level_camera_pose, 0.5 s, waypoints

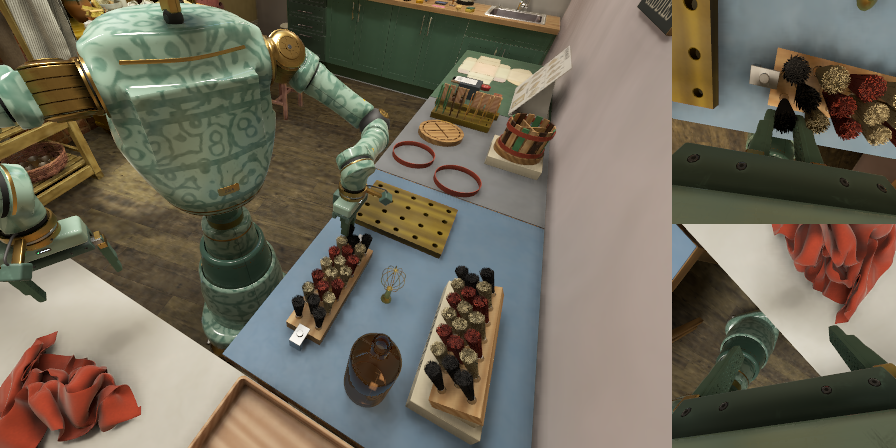R -446 503 315, 1 100 0, -82 0 -58, 110. L 71 602 569, 1 100 0, -48 0 -88, 24. Base. Camera 710, 5 72 69, 100 -6 0
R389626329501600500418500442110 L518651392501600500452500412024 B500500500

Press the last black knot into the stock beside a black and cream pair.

R388626329 L518656392501600500452500412000
